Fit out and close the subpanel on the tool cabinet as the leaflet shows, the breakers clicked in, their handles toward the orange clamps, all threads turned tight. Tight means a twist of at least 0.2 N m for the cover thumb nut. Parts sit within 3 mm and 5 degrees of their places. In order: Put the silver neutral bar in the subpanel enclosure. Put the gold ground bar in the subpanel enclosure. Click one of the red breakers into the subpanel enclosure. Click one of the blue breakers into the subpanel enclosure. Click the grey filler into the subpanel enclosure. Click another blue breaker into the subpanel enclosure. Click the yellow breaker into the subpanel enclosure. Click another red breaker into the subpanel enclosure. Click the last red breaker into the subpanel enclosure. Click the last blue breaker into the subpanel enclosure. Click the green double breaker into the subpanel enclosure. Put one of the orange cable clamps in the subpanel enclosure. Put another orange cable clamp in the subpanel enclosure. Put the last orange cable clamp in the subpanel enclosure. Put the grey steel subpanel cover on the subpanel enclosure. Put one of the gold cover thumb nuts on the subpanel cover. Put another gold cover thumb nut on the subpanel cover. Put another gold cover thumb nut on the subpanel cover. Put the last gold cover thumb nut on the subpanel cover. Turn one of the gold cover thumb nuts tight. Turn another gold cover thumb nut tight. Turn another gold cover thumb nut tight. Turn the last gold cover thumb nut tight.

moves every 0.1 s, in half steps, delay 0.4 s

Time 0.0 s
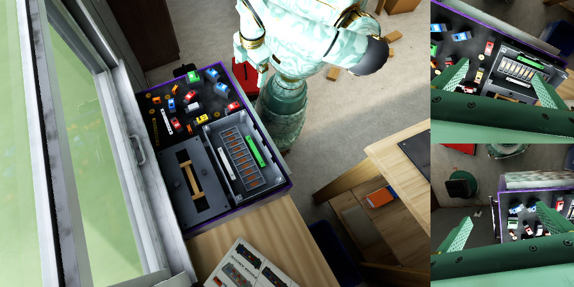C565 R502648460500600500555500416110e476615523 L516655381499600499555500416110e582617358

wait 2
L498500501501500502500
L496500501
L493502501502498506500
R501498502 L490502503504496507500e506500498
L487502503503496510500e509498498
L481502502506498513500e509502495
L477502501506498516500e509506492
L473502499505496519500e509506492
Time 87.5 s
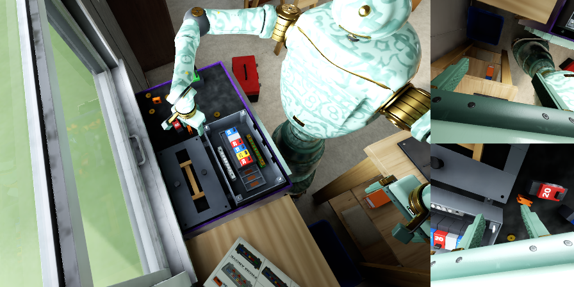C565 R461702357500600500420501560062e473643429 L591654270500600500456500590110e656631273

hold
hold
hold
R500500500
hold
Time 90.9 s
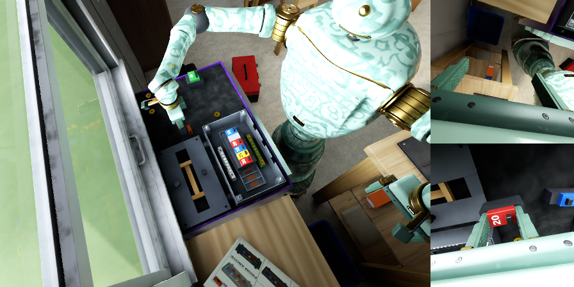C565 R451700363500600500464500593043e473643432 L591654271500600500456500590110e656631273

R593470431500562500500e515498428
R595476429500564500500
R595478432499564498500
R595478432499564498500
R596478431499564498500
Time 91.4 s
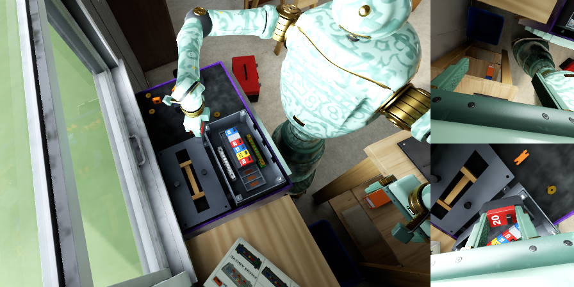C565 R474686346500600501517499599043e476638418 L591654271500600500456500590110e656631273

R596476431500564500500
R591484435500562500500
R573524447500550500500
R550566464497536500500
R524592482497518500500
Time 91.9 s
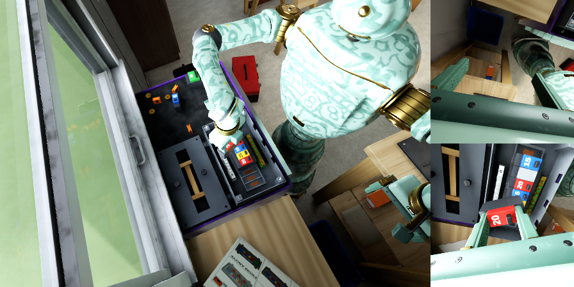C565 R500680328500600500570500572043e484637397 L591654270500600500456500590110e656631273

R506600495
R498592501
R500574503500500500500
R500542503
hold
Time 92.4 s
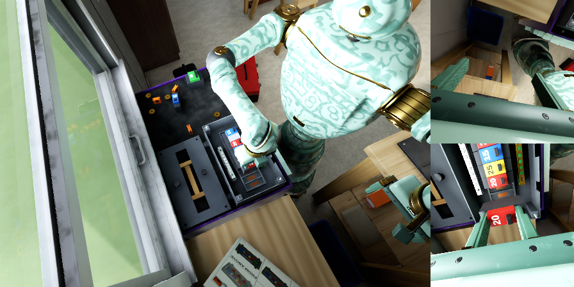C565 R517690315500600500592500539043e493645383 L591655270500600500456500590110e656631273

hold
hold
R498502507
R494504515
R492506519
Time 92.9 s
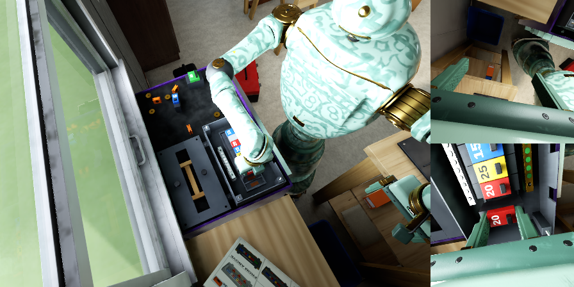C565 R517706315500600500592500539043e492656383 L591654270500600500456500590110e656631273

R493504516
R496504511
R500504503501500502500
R500508500
R501512502
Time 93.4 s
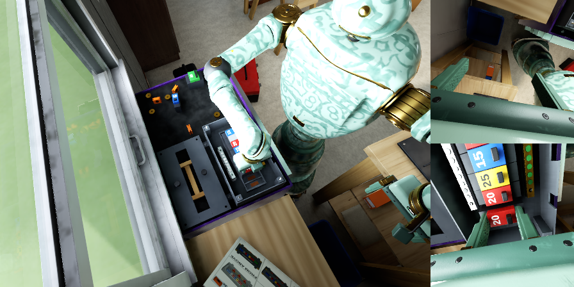C565 R515707318500600500592500539043e490656385 L591654270500600500456500590110e656631273

R500514503
R498514501
R500508500
hold
hold
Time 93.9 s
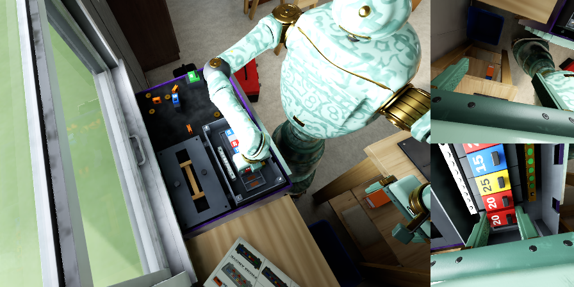C565 R515709319499600501592500539043e489658386 L591654270500600500456500590110e656631273

R500510500e500514503
R500516500
R500520500
R500522500
R500508500
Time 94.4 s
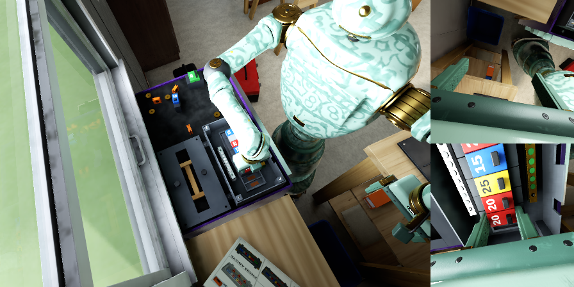C565 R515710319499600501592500539043e489658386 L591654270500600500456500590110e656631273

R500496500
R500492500
hold
hold
hold
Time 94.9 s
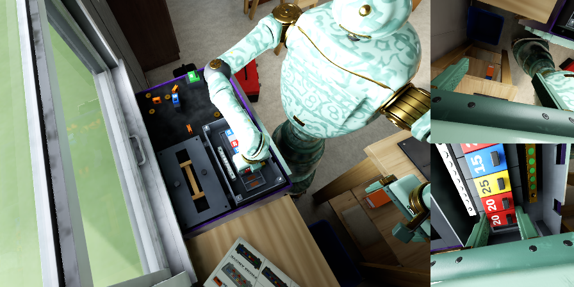C565 R515711319499600500592500539043e489660386 L591655271500600500456500590110e656631273

R500492500500500500510
hold
hold
hold
R500494503
R498462504500498500500
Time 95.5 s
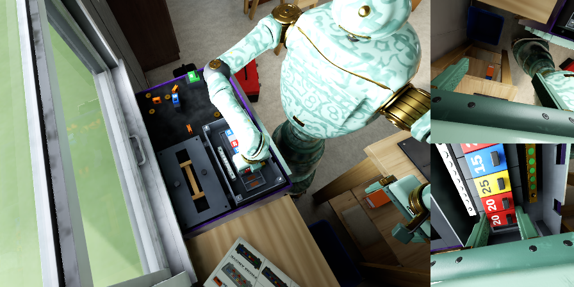C565 R515710319499600500592501539053e489659386 L591654270500600500456500590110e656631273

R492432509500496500500
R465442536500482500500
R434470565500468500509
R416494580502460499500
R411502584502458499500
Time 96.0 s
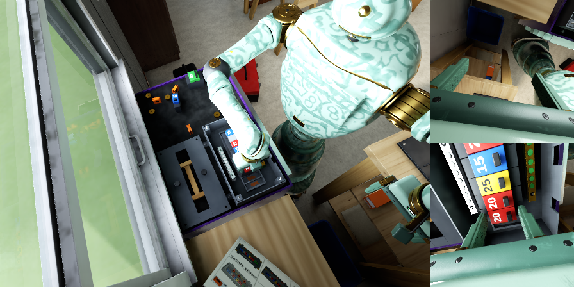C565 R515706319499600500592500540053e489657386 L591655270500600500456500590110e656631273

R413506583500456500500
R414506584500456500500
R414506584501458502500
R414504584501458502500
R414506584503458500500
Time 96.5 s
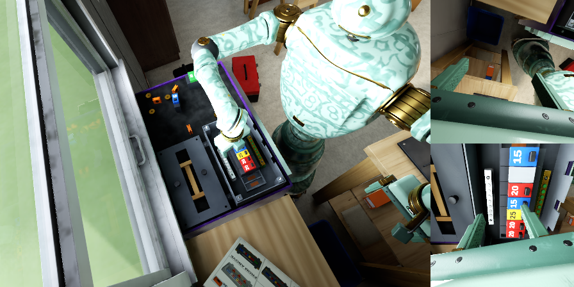C565 R498699334500600500577500563062e479650404 L591654271500600500456500590110e656631273

R413506583500458500500
R414506581500458500500
R415508583501458502500
R414508581501458502500
R414508581501458502500
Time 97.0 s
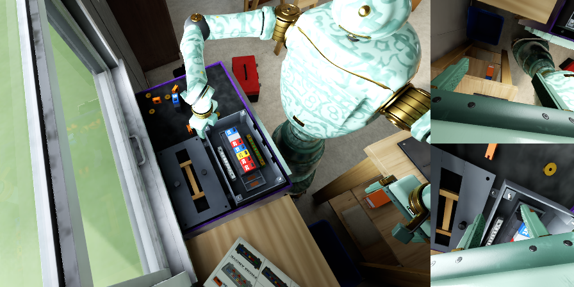C565 R477700354500600500550500587062e473648429 L591654270500600500456500590110e656631273

R419508578501460502500
R425506572500464500500
R434504565500468500500
R447504552501474502500
R470502530501484502500
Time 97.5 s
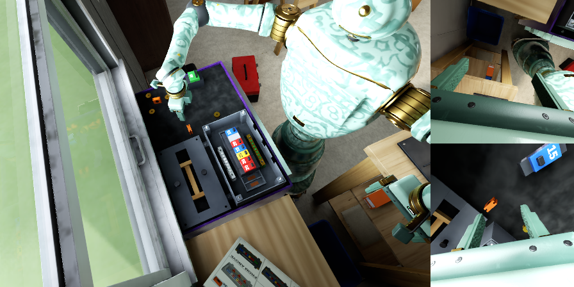C565 R452703378500600500509500600062e473648447 L591654270500600500456500590110e656631273

hold
hold
hold
hold
hold
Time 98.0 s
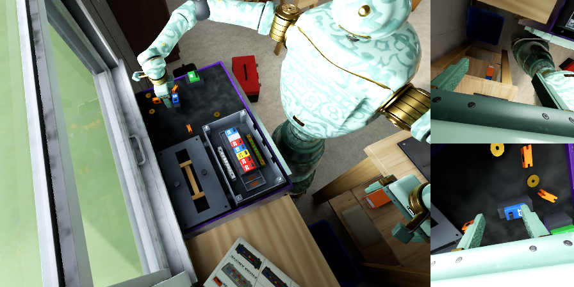C565 R436704393501600500483500599062e475648454 L591654271500600500456500590110e656631273

R509502514
R517506527498498501500
R521506532498496501500
R520508530500496500500
R512518518
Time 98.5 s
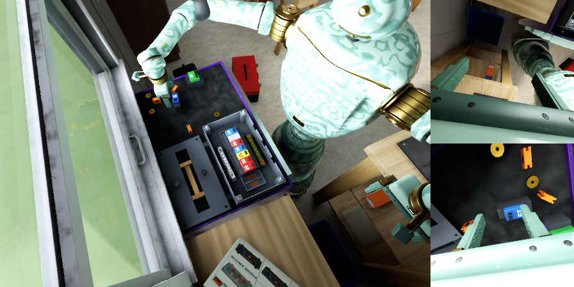C565 R436704393500600500483500599062e475648454 L591654270500600500456500590110e656631273

R505530506
R501534502
R500534500
R500526500
R500516500
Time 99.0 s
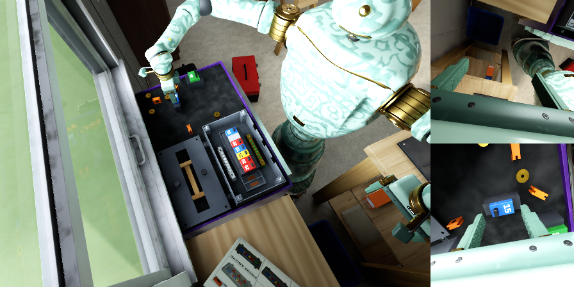C565 R441707400500600500481500598062e477650462 L591654271500600500456500590110e656631273

R501508502
hold
hold
R500498500500500500460
R500498500500500500460
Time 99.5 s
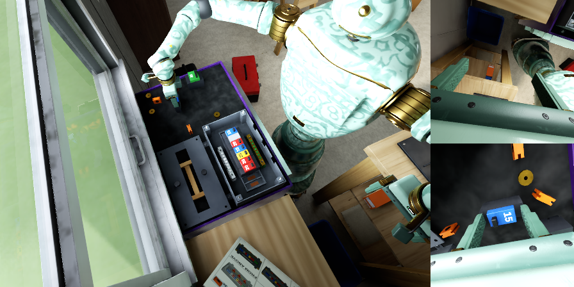C565 R441715400500600500481500598062e477653462 L591654270500600500456500590110e656631273

R500500500500500500460
R500500500500500500490
R500500500500500500490
R500500500500500500490
hold
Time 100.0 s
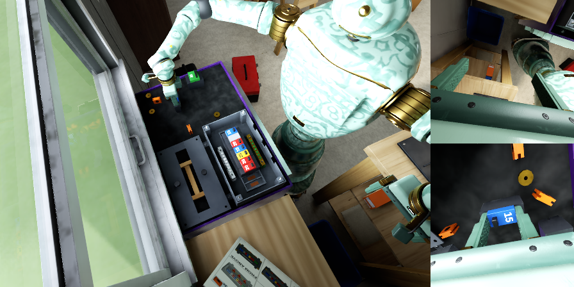C565 R441715400500600500481500598043e477653462 L591654270500600500456500590110e656631273

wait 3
R507466496498494501500
R520436489498482501500
R545432473500460500500
R568444457502438499500
R579450448502428499500
R580452447500426500500
R582452448500426500500
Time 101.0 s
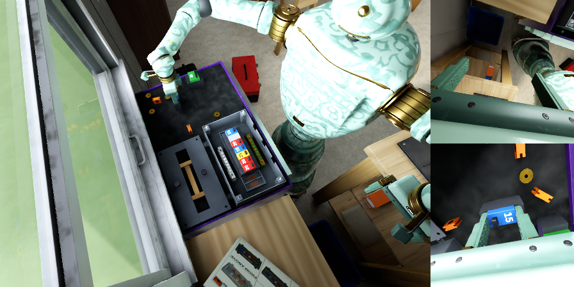C565 R442708399499600499475500597043e477650462 L591654270500600500456500590110e656631273

R581452451500426500500
R582452448502424499500
R580452447500424497500e499456452
R580452447499426498500e502454449
R582452448499426498500e502462446
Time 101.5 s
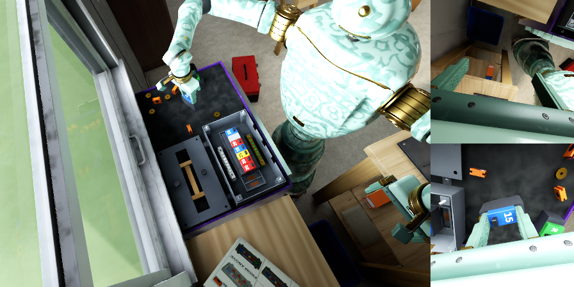C565 R462695386499600500423499564043e476643457 L591654270500600500456500590110e656631273

R582454448500426500500
R577466452500430500500
R554518465500450500500
R530570480499472498500
R512596493499488498500
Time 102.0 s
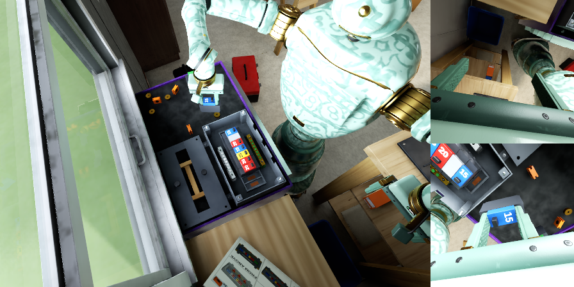C565 R483683372500600500400500499043e476633444 L591654270500600500456500590110e656631273

R502596499
R500584500
R500566500
R501538502
hold
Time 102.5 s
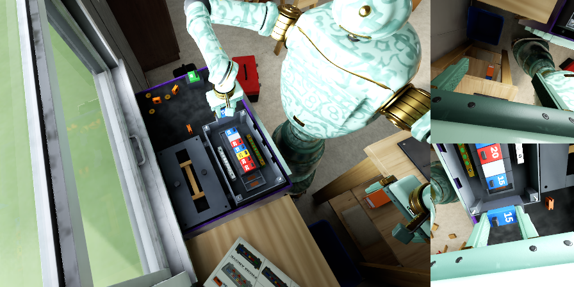C565 R495688364499600500408500461043e475635433 L591655270500600500456500590110e656631273

hold
hold
R503502495
R507506486
R510506484
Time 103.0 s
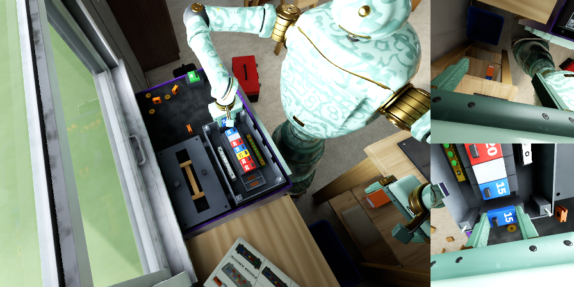C565 R495705364500600500408500461043e473643432 L591654270500600500456500590110e656631273

R511506485499500498500
R506506492
R503506497
R500508500
R500512500
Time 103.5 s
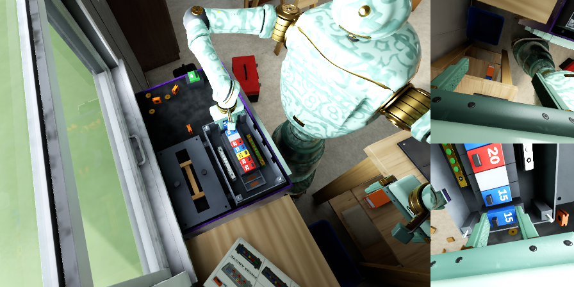C565 R497706361500600500408500461043e473643430 L591655270500600500456500590110e656631273

R500514500
R501514502
R500508500
hold
hold
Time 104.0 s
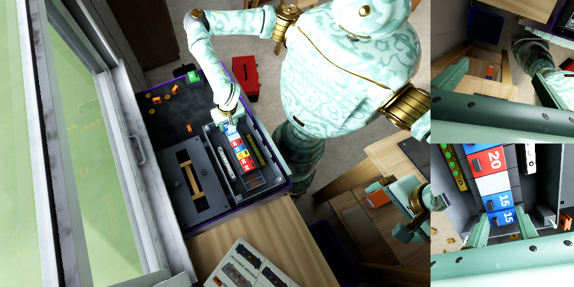C565 R497709361500600499408500461043e473645429 L591654270500600500456500590110e656631273

hold
R500510500
R500516500
R500520500
R500522500
R500508500
R500496500
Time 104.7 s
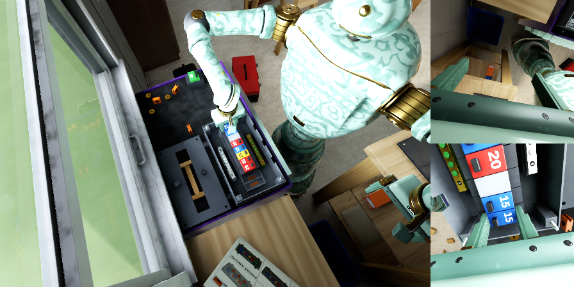C565 R497710361500600500408500461043e473646428 L591654271500600500456500590110e656631273

R500492500
hold
hold
hold
R500492500500500500510
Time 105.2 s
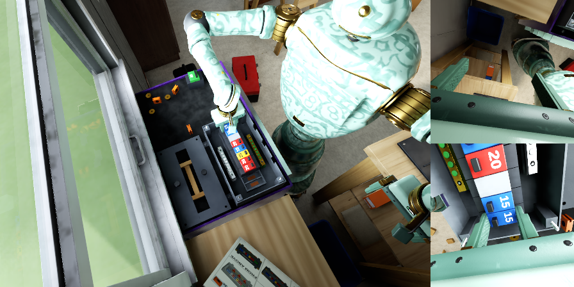C565 R497710361500600500408500461043e473646428 L591655270500600500456500590110e656631273

hold
hold
hold
R500496503
R498468507
R492442519500500500509
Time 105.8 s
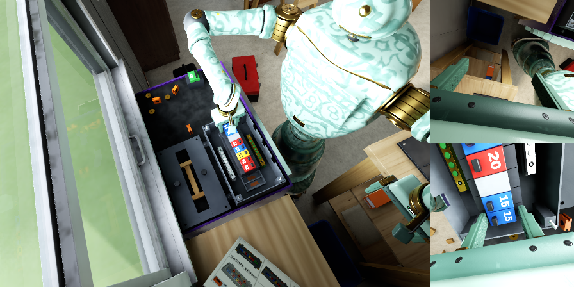C565 R497709361500600499408500461053e473645428 L591654270500600500456500590110e656631273

R474454550500502500500
R455482581500504500500
R445500597500504500500
R445504600500504500500
R447506599503504500500
R447506599503504500500
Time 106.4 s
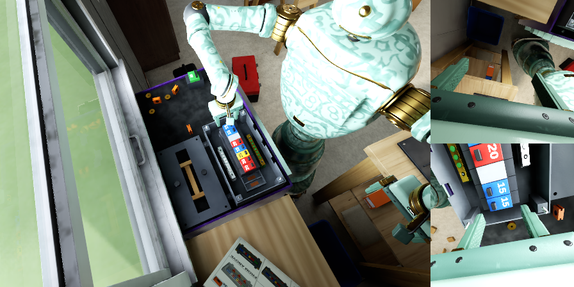C565 R496702363500600499408500461062e473641435 L591655270500600500456500590110e656631273

R447506599503504500500
R447506599501504502500
R447506599501504502500
R447506599503506500500
R448506595
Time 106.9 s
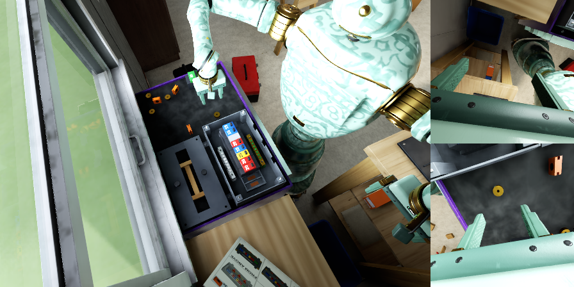C565 R480702391500600499406500465062e478645464 L591654270500600500456500590110e656631273

R452506586501504502500
R460506574
R467504561503502500500
R481502537503502500500
hold
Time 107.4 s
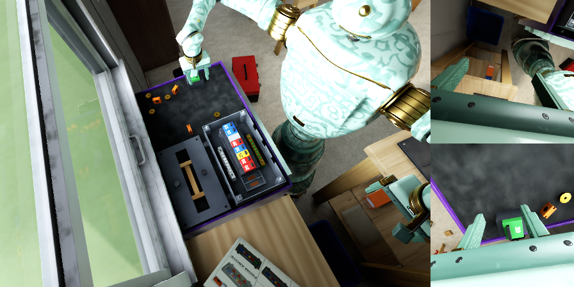C565 R466703417500600499405500469062e490652485 L591654270500600500456500590110e656631273

R498500501
hold
hold
R503510500
R504524499
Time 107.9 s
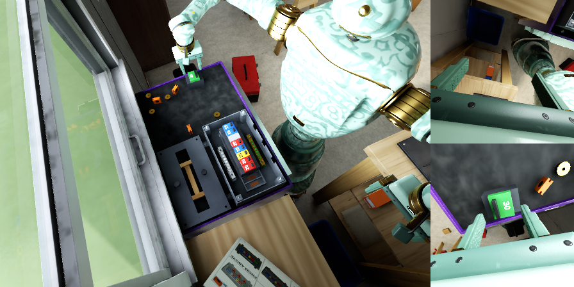C565 R459704429500600500405500470062e496656491 L591654271500600500456500590110e656631273

R502540499
R500548500
R501538502
R501520502
R501508502
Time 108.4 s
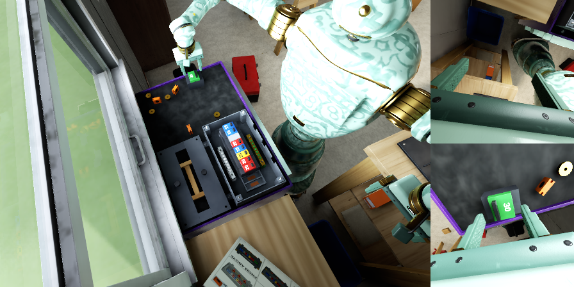C565 R460706429500600500405500470062e496656491 L591654271500600500456500590110e656631273

hold
R500500500
R500500500500500500460
R500500500500500500460
R500500500500500500460
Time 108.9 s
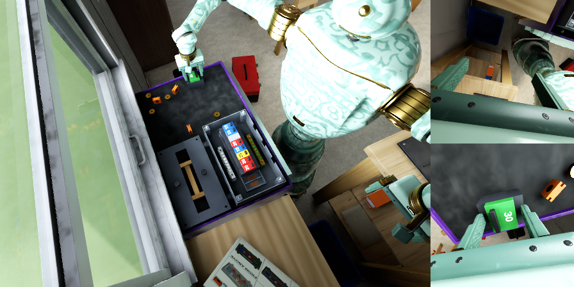C565 R460715429500600500404500470062e496657491 L591654271500600500456500590110e656631273

R500500500500500500490
R500500500500500500490
R500500500500500500490
hold
hold
hold
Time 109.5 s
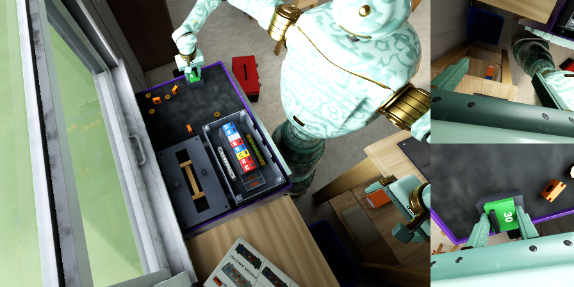C565 R460715429500600500404500470043e496657491 L591654271500600500456500590110e656631273

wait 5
R509472482
R521446459500498500500
R534440431
R545450411500498500500e455462446 Le500500500
R551458398500496500500
R551458398
R554460399499498498500
R552460397
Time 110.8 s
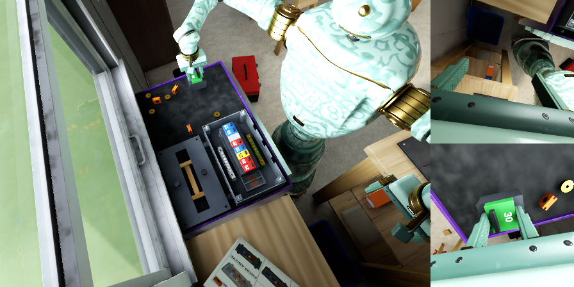C565 R465706418500600500405500470043e492654487 L591654271500600500456500590110e656631273

R552460397499498498500
R551460398497496500500
R551460398e483460395
R552462397
R554468396500498500500
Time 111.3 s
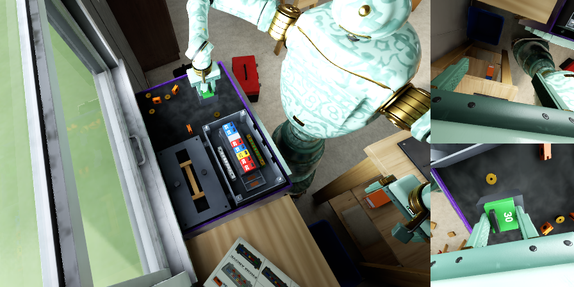C565 R477696394500600501405500468043e480643466 L591654271500600500456500590110e656631273

R554478393500496500500
R553482391
R554482393497498500500
R554482393497498500500
R554482393497496500500
